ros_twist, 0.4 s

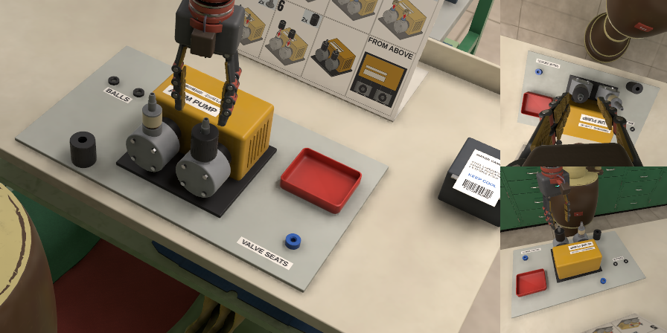R 486 -149 1018, -1 1 -100, -36 93 2, 60. Camera -322 -680 1880, 61 33 -72, 55 -83 9

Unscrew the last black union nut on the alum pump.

twist: {linear: {x: 0.004, y: -0.012, z: -0.126}, angular: {x: -0.02, y: 0.00, z: -1.00}}
gripper: {position: 0.060}
